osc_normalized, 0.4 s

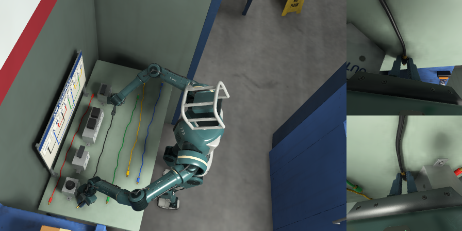R 571 -250 15, 16 -47 -87, 95 31 0, 13. L 579 458 16, 32 40 -86, -79 62 -1, 18. Base. Camera 268 835 1910, -5 -49 -87, -97 -18 15

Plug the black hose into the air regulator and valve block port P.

[-0.002, 0.003, -0.001, -0.007, 0.004, -0.004, 1.00, -0.001, 0.005, -0.005, 0.001, 0.005, -0.021, 0.48, 0.000, 0.000, 0.000]
